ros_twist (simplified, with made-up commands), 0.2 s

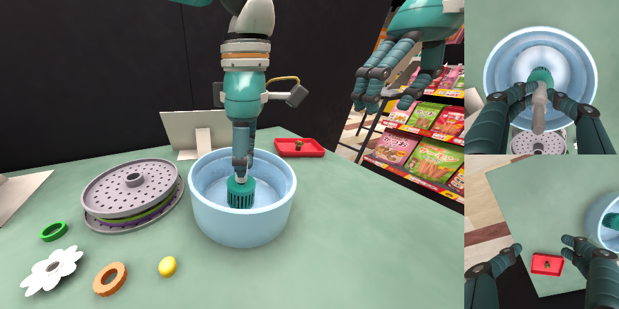R 417 -331 195, 0 0 -100, 0 100 0, 62, tips 0 -40 146, 12 39 147, -12 39 147. L 415 -75 99, 0 -1 -100, -95 31 -1, 11, tips 0 14 144, 12 -13 146, -12 -14 146. Base. Head -11 30. Camera 195 -17 251, 85 -16 -50, -19 -98 0

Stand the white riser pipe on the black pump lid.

right_twist: {linear: {x: 0.000, y: 0.000, z: 0.000}, angular: {x: 0.00, y: 0.00, z: 0.00}}
right_gripper: {position: 0.063}
right_thumb: {thumb_x: 0.000, thumb_y: 0.000, thumb_z: 0.000}
right_index: {index_x: 0.000, index_y: 0.000, index_z: 0.000}
right_middle: {middle_x: 0.000, middle_y: 0.000, middle_z: 0.000}
left_twist: {linear: {x: 0.003, y: -0.001, z: 0.007}, angular: {x: 0.00, y: -0.01, z: -2.18}}
left_gripper: {position: 0.000}
left_thumb: {thumb_x: 0.000, thumb_y: 0.000, thumb_z: 0.000}
left_index: {index_x: 0.000, index_y: 0.000, index_z: 0.000}
left_middle: {middle_x: 0.000, middle_y: 0.000, middle_z: 0.000}
cmd_vel: {linear: {x: 0.000, y: 0.000}, angular: {z: 0.00}}
head: {pan: 0.00, tilt: 0.00}
